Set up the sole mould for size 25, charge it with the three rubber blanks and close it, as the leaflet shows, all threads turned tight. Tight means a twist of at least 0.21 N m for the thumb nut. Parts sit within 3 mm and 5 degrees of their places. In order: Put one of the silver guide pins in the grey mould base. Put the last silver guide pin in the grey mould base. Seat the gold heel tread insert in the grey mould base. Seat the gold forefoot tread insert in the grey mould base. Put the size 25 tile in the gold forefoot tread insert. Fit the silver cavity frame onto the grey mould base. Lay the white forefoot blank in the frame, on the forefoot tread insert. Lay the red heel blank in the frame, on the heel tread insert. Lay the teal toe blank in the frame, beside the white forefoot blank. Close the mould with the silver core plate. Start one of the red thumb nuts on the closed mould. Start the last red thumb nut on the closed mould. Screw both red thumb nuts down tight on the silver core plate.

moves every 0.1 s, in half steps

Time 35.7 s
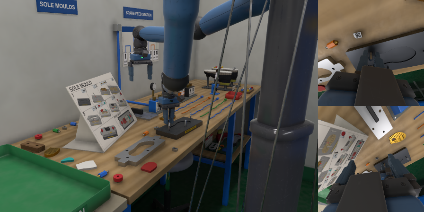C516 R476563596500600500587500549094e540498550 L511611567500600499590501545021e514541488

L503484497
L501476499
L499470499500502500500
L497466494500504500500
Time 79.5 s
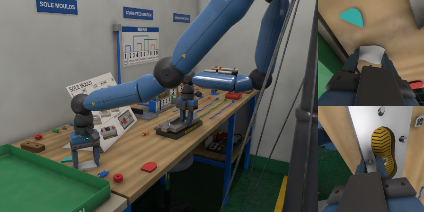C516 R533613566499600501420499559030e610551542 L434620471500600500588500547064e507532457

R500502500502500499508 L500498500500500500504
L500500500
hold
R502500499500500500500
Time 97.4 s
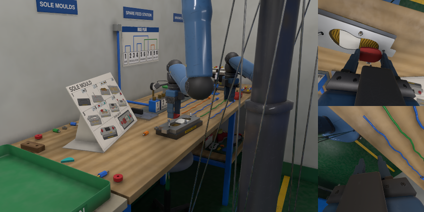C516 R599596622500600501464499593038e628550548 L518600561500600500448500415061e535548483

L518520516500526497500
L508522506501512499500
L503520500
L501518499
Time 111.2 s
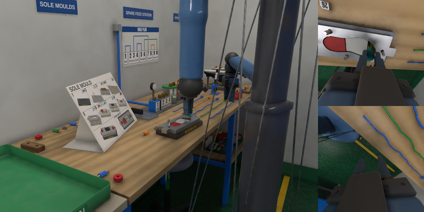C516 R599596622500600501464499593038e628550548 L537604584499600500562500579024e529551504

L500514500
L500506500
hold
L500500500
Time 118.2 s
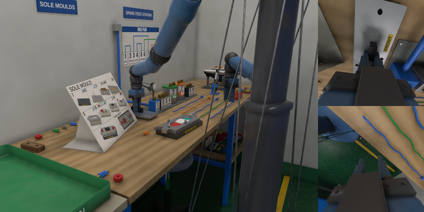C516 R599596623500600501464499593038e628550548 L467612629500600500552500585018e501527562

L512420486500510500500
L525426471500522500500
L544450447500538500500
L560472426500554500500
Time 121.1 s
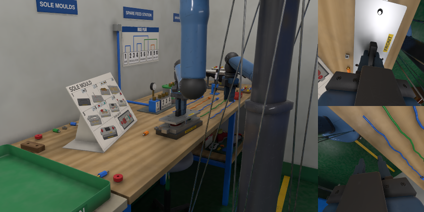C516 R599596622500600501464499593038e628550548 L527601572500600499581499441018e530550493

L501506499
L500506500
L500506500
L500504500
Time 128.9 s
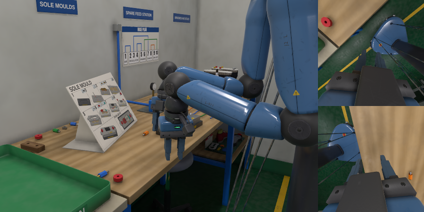C516 R501595492493599487412500548053e584551503 L511595440498599513599500515028e575548385

R425502406506492496500
R425502406506492496500
R425502406508490496500
R425502406508490496500
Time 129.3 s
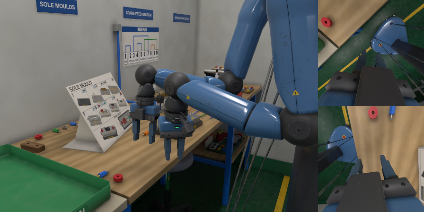C516 R484596471497600493409500542053e562547496 L511595440498599513599500515028e575548385

R425504408506492498500
R431508416506492498500
R442518428506492498500
R458534448504494500500
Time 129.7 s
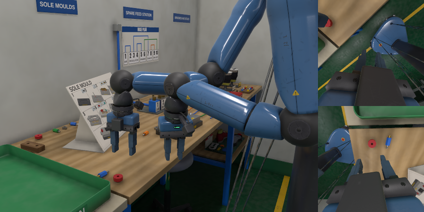C516 R469599452500600499407500536053e543538484 L510596440498599513599500515028e575548385

R474546468502498500500
R488554486
R496554498
R500540502
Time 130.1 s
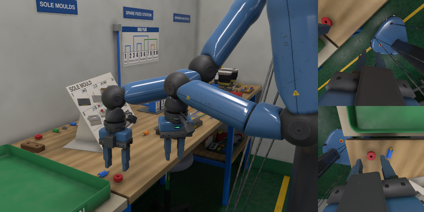C516 R466610448500600500406500535053e536532480 L511596440498599513599500515028e575548385

R500524502
R500512502
hold
hold
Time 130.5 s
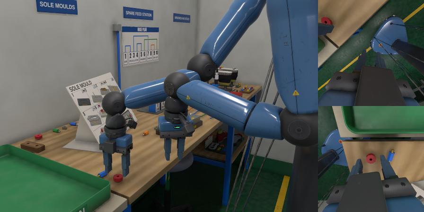C516 R465613448500600500406500535053e535531479 L511596440498599513599500515028e575548386

hold
hold
R500502500500490500500
R502504500500480500500
R502506500502468500500
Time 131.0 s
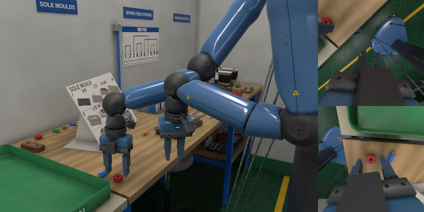C516 R466614448500600500403500525053e535531479 L511596440498599513599500515028e575548386

R502512502502462500500
R502520502500470500500
R502524502500482500500
R500522500500492500500
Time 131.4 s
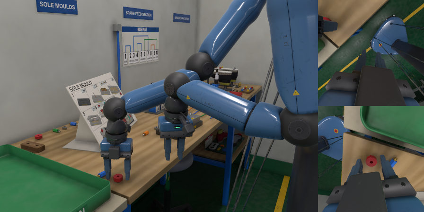C516 R466619448500600500400500506053e534530479 L511595440498599513599500515028e575548385

R500516500500498500463
hold
hold
hold
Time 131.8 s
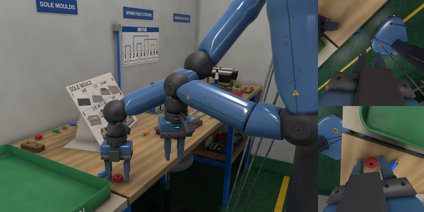C516 R466620448500600500400500505040e532529478 L511596440498599513599500515028e575548385

hold
R500500500
hold
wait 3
R498500500
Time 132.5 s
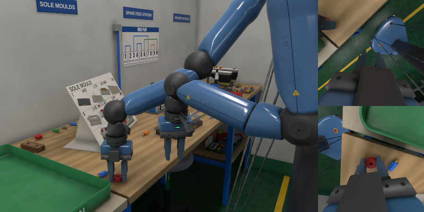C516 R466620448500600500400500505031e532529478 L511596440498599513599500515028e575548386

hold
hold
hold
R500494500 L498498488500496500503
R502484500 L498498474500490500512
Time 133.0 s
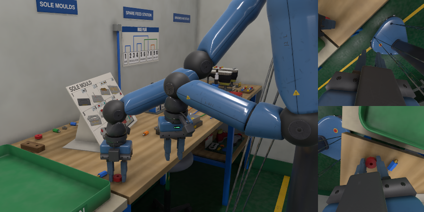C516 R466620448500600500400500505031e532529478 L510595439498599513599500517028e576548386

R502468500 L496496452500482500500
R502454500 L494494434500476500521
R500438500 L492494426500474500500
R500430500500500500500 L492494428500474502513
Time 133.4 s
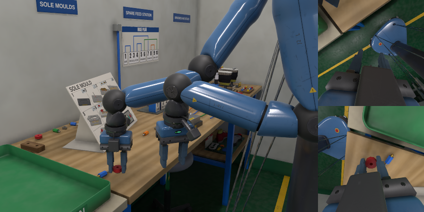C516 R466610448500600500400500505031e537533480 L509594426496599514595499533049e584546388

R500434500 L494494444500480502500
R502446500 L498498464498488500500
R500460500 L498500484498494500500
R500476500
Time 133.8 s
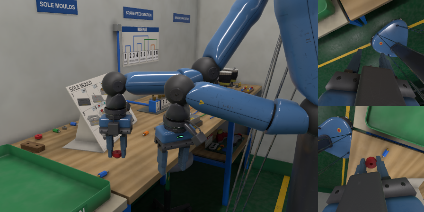C516 R466598448500600500400500505031e539534481 L508594418494599513591500543051e588545391

R500488500
hold
hold
hold
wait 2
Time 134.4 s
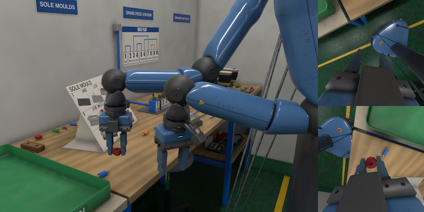C516 R466596448500600500400500505031e539534481 L508594418494599513590500543051e588545391

L498498500
L496498500
L498500500
hold
hold
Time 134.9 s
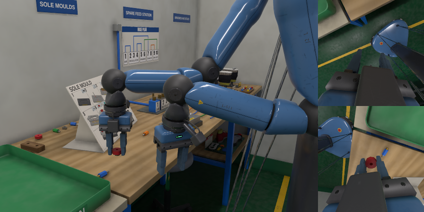C516 R466596448500600500400500505031e539534481 L507594418494599513590500543051e588545391

hold
B501500496
B503501489
B505501481
B508501473
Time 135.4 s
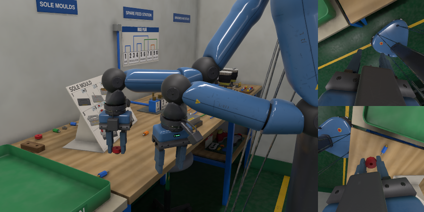C516 R465596452500600500400500509031e539534483 L506594420494599513592500540051e585545392

B510501465
B511502458
B513502452
B515502445
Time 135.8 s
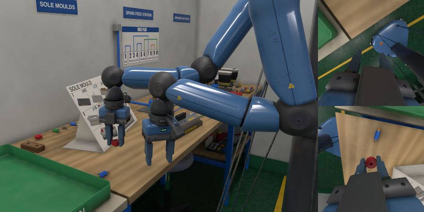C516 R462596469500600500402500521031e539534490 L498594432496599514596500528051e573545394

B516502440
B518502435
B519503430
B520503426
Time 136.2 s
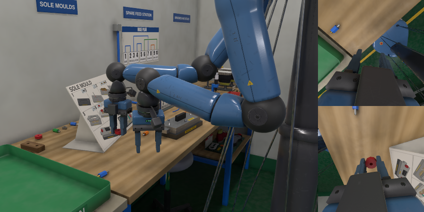C516 R461596495500600500408500540031e541534501 L490594452499599514600500508051e556545400

B521502424
B522502421
B522503419
B522503418
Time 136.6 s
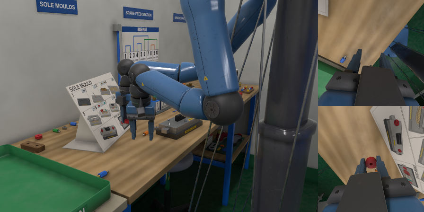C516 R468596527500600500421500561031e546534513 L485594479503599514599500484051e536545411

B522502420
B522502420
B521502421
B520503423
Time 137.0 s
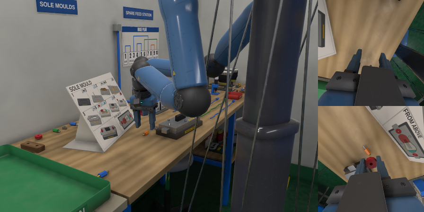C516 R482596557500600500438500579031e555534524 L487594506506599513592500460051e520545428

B520503426
B519502431
B518502435
B516502440
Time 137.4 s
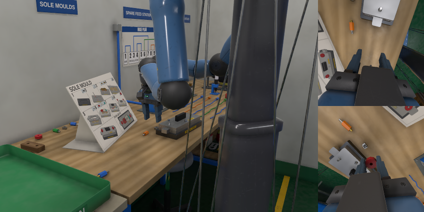C516 R501596580500600500457500590031e565534532 L494594529508599511581500441051e510545446

B515502446
B513502452
B511502459
B509502466
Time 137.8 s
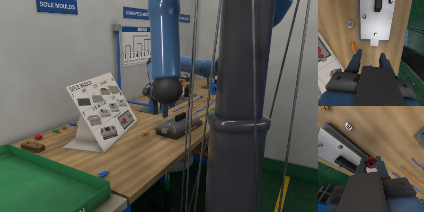C516 R516596593500600500471500596031e572534536 L502594544510599510571500429051e505545459

B507501474
B505501481
B503500489
hold
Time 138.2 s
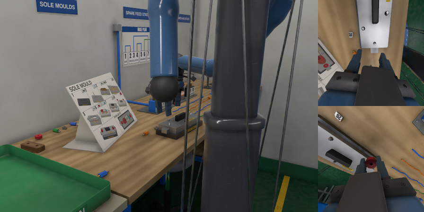C516 R523596598500600500477500597031e575534537 L506594549511599509566500425051e503545464

hold
hold
hold
hold
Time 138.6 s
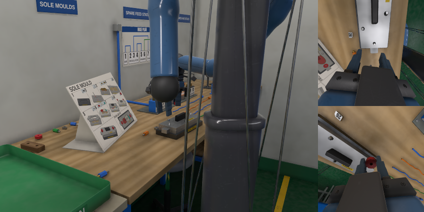C516 R523596597500600500477500597031e575534537 L506594549511599509566500425051e503545464

hold
L493494504499496502500
L483486510501488502500
L467474520503480505500
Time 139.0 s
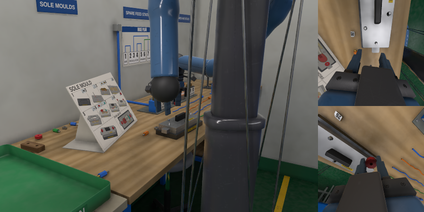C516 R523596598500600500477500597031e575534537 L504592550509599510569501428051e504546465

L451464527504470507500
L433456537507458510500
L418448545511448512500
L406442546515442513500
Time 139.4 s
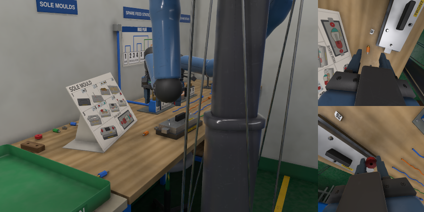C516 R523596598500600500477500597031e575534537 L492584557500599515585508448051e507548473

L400438542517436513500
L396438535521434512500
L393438525524434511500
L392438513524436509500
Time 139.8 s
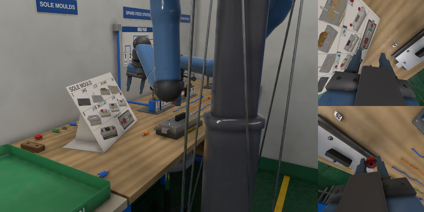C516 R523596598500600500477500597031e575534537 L467569566479594526598521502051e507550485

L392438500525440507500
L391440489526442503500
L391444481525446501500
L389450474521450500500
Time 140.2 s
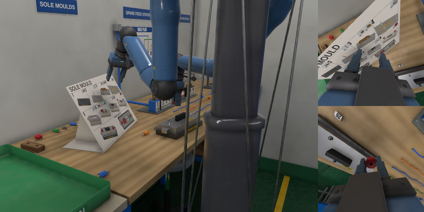C516 R523596598500600500477500597031e575534537 L446558565466589531588519543051e503551494

L389458472518454497500
L390472470510460495500
L390488470504466493500
L392510469499474487500
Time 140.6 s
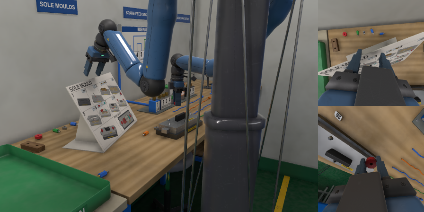C516 R523596598500600500477500597031e575534537 L418550557459587527568509573051e491550504

L397530468495482482500
L403548468492486479500
L409562468490490478500
L415572469490494478500
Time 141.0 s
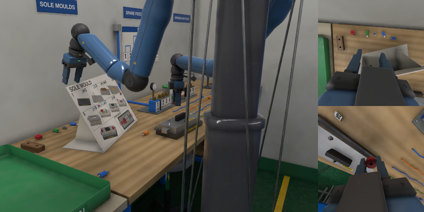C516 R523596598500600500477500597031e575534537 L397560550471594518560503580051e475546509

L417578470491496481500
L418582472492498485500
L420584475493500488500
L424586476496502493500
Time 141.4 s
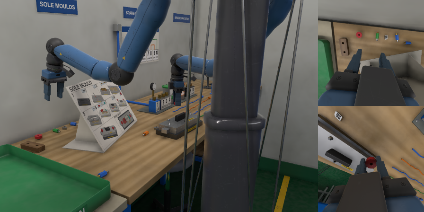C516 R523596598500600500477500597031e575534537 L378577544483598511558500581051e461540511

L428586477497504495500
L439586480499506498500
L453584484500506500500
L468582489500506500500
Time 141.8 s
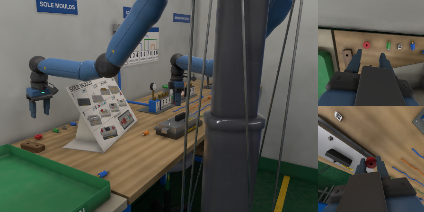C516 R523596598500600500477500597031e575534537 L364596539487599511561499579051e449532511

L479574492
L492560498499504502500
L500548500499502502500
L502532501
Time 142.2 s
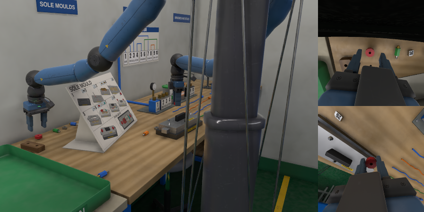C516 R523596598500600500477500597031e575534537 L361610538487599511563500578051e442527512

L502520501
hold
hold
hold
hold
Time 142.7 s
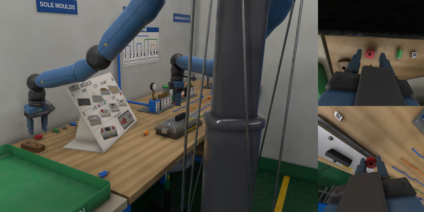C516 R523596598500600500477500597031e575534537 L361612538487599511563500578051e441526512

L500506500502504501500
L500514500501508502500
L500524500499510502500
L500530500500508500500
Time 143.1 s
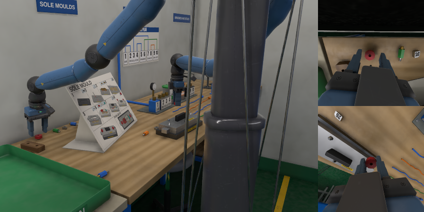C516 R523596598500600500477500597031e575534537 L361616538486598512566500575051e440524513

L498524499502504501500
L501514498
L501506498
hold
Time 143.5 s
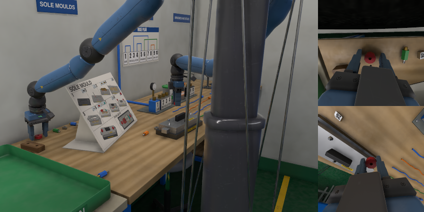C516 R523596598500600500477500597031e575534537 L361620538486598513568500574051e435519513

hold
L500500500500500500464
hold
L500498500
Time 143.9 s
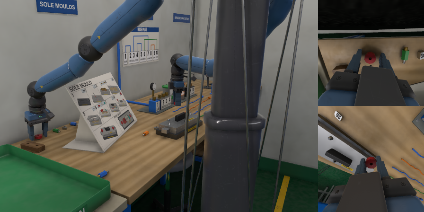C516 R523596598500600500477500597031e575534537 L361620538486598513568500574045e434518514

hold
hold
hold
hold
hold
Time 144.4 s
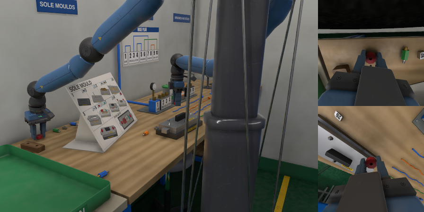C516 R523596598500600500477500597031e575534537 L361619538486598513568500574031e435519513

R504500499500490500500 L500492500
R509500496500478500500 L500482500
R516498494500462500500 L500468500
R523500492500446500500 L502452501
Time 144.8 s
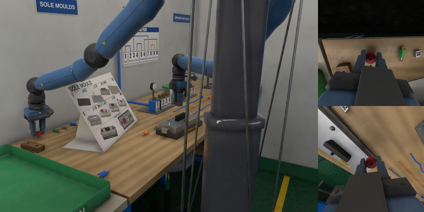C516 R526596597500600500456500590031e577535536 L361614538486598513568500574031e439524512

R527500491500434500500 L505434504
R528498489500426500500 L510420507
R530498490500424500500 L518414518501500502500
R530500490500424500500 L529414531501500504500
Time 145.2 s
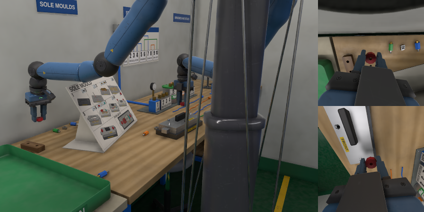C516 R532596595500600500415500553031e581539533 L364597541484598513568501574031e449532511

R529500492500424500500 L542418543503498505500
R530500490498422499500 L551420554505498506500
R530502490500424500500 L561422563505498506500
R527506491500430500500 L566424569504498507500
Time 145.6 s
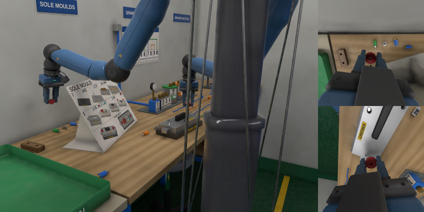C516 R539596593500600500400500497031e586542529 L376579553479597516566502575031e459538513

R523512494500442500500 L567426571504498507500
R516518494500456500500 L567426571504498507500
R509520496500474500500 L565426571506496508500
R504516499500490500500 L567428571506498508500
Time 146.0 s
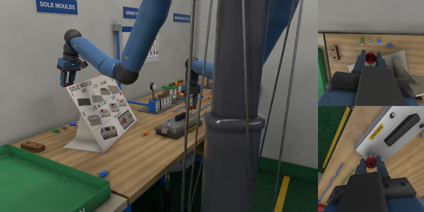C516 R542600592500600500405500470031e588543527 L391562568472594519564504577031e467541518

R500510500 L570432566505500506500
L579440558505504506500
R500498500 L589452546507508506500
L598464536509512505500
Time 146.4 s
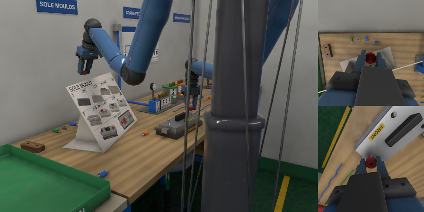C516 R542601592500600500405500470031e588543527 L409550580468592524567504574031e474543522

L607476525510518503500
L618488517510522501500
L621494512511524499500
L622496510509526498500
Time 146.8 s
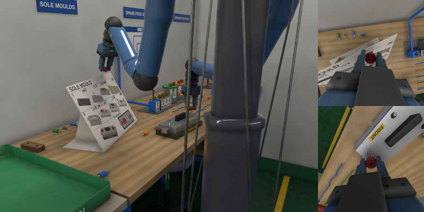C516 R542601592500600500405500470031e588543527 L435547583472589536578499562031e486547516

L623502508507526498500
L622512504506528495500
L617524498500530494500
L612538493496532493500
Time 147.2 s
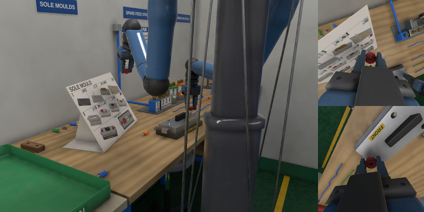C516 R542601592500600500405500470031e588543527 L461551584483589542589496545031e497550506

L608552485490534491500
L604564478486534492500
L599572468485534494500
L591576458485532496500
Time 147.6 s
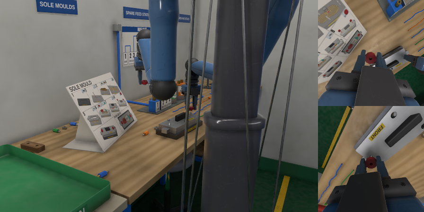C516 R542601592500600500405500470031e588543527 L483565578497594535598495521031e503551493

L583576449484532498500
L577576441485530500500
L571578435487528502500
L565578433489528503500
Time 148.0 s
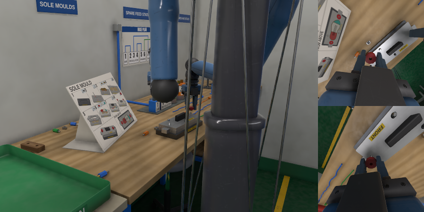C516 R542601592500600500405500470031e588543527 L500582565502597524600498499031e504549476

L559576438491526504500
L551570446493522502500
L539560457493516502500
L527546470496512501500
